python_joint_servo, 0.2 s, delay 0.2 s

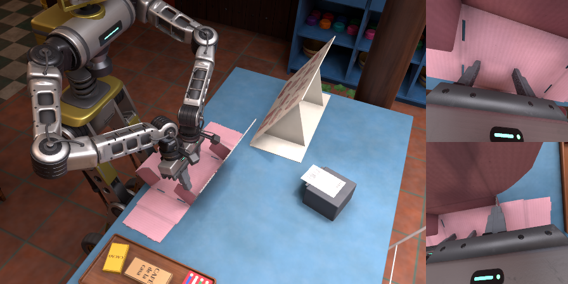R joints 72 53 -88 110 59 -74 66, 465 -222 95, 31 -2 -95, -8 -100 0, 0. L joints 75 -2 -105 74 79 -72 75, 402 -70 15, 0 0 -100, -8 -100 0, 70. Torso joints 422. Base. Camera 826 -891 1023, -28 66 -70, 92 40 1
right.servo_j([1.254, 0.927, -1.532, 1.924, 1.033, -1.298, 1.146])
right.gripper.move(0.000)
left.servo_j([1.312, -0.029, -1.837, 1.296, 1.385, -1.260, 1.307])
left.gripper.move(0.070)
torso.move(0.422)
base.move(0.000, 0.000, 0.000)

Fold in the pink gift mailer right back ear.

right.servo_j([1.190, 0.960, -1.558, 2.002, 0.947, -1.275, 1.217])
left.servo_j([1.290, -0.038, -1.847, 1.263, 1.380, -1.242, 1.293])
torso.move(0.421)
